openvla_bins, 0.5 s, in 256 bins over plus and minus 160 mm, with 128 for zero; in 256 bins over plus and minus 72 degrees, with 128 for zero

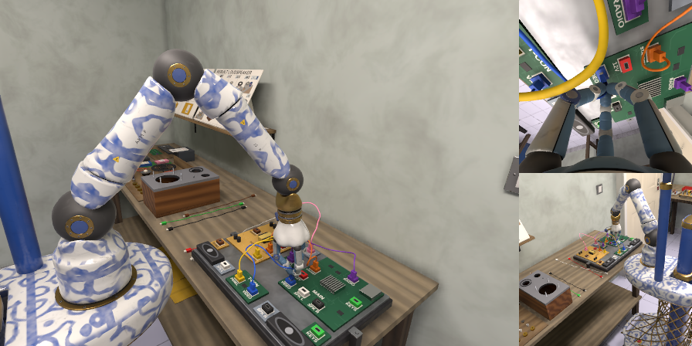R 89 253 769, 9 95 31, 96 -1 -26, 1, tips 0 -8 147, 8 6 147, -7 4 146. Base. Camera 588, 2 -94 -33

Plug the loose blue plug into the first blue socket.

126 127 132 127 129 134 0 128 126 128 128 128 128 128 128 128 128 128 128
